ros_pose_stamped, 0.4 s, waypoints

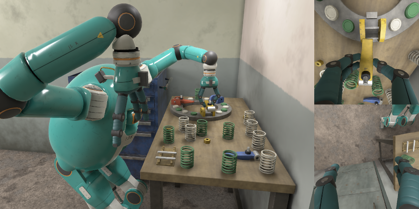R 328 -418 1069, 0 1 -100, 0 100 1, 126, tips 0 -75 146, 12 74 147, -12 74 147. L 450 285 914, 2 -4 -100, 95 31 0, 24, tips 0 21 145, 12 -19 146, -12 -21 147. Base. Camera 544 -878 1287, -29 90 -31, 95 30 -2
right_pose: {position: {x: 0.3280, y: -0.4181, z: 1.0691}, orientation: {x: 0.001, y: -1.000, z: -0.003, w: 0.001}}
right_gripper: {position: 0.1261}
right_thumb: {thumb_x: 0.0000, thumb_y: -0.0749, thumb_z: 0.1456}
right_index: {index_x: 0.0115, index_y: 0.0736, index_z: 0.1467}
right_middle: {middle_x: -0.0115, middle_y: 0.0736, middle_z: 0.1467}
left_pose: {position: {x: 0.4495, y: 0.2852, z: 0.9143}, orientation: {x: 0.588, y: 0.809, z: -0.010, w: 0.018}}
left_gripper: {position: 0.0242}
left_thumb: {thumb_x: 0.0000, thumb_y: 0.0209, thumb_z: 0.1446}
left_index: {index_x: 0.0115, index_y: -0.0194, index_z: 0.1458}
left_middle: {middle_x: -0.0115, middle_y: -0.0213, middle_z: 0.1467}
base: {forward: 0.0000, left: 0.0000, turn_left: 0.000}

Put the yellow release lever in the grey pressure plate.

right_pose: {position: {x: 0.3277, y: -0.4184, z: 1.0692}, orientation: {x: 0.001, y: -1.000, z: -0.002, w: 0.001}}
left_pose: {position: {x: 0.4275, y: 0.3868, z: 0.9082}, orientation: {x: 0.558, y: 0.829, z: -0.011, w: 0.023}}
left_gripper: {position: 0.0097}
left_thumb: {thumb_x: 0.0000, thumb_y: -0.0115, thumb_z: 0.1280}
left_index: {index_x: 0.0115, index_y: 0.0056, index_z: 0.1358}
left_middle: {middle_x: -0.0115, middle_y: 0.0068, middle_z: 0.1346}
base: {forward: -0.0002, left: 0.0000, turn_left: 0.000}
